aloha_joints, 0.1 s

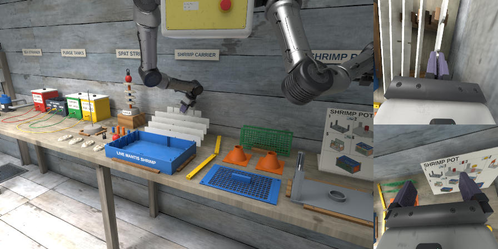R joints -41 6 70 123 71 -62 145, 132 -595 408, 76 -22 -61, -28 -96 -1, 94. L joints 27 16 -54 71 5 -91 -61, 486 201 161, 13 48 -87, 96 -27 0, 3. Torso joints 672. Base. Camera -882 -106 532, 93 19 -32, 20 -98 0
[0.465, 0.281, -0.951, 1.240, 0.090, -1.592, -1.067, 0.04, -0.713, 0.106, 1.215, 2.152, 1.235, -1.088, 2.528, 1.00, 0.672, 0.000, 0.000, 0.000]

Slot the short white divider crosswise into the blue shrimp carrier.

[0.464, 0.316, -0.941, 1.354, 0.104, -1.674, -1.081, 0.00, -0.713, 0.106, 1.214, 2.152, 1.235, -1.088, 2.528, 1.00, 0.672, 0.000, 0.000, 0.000]
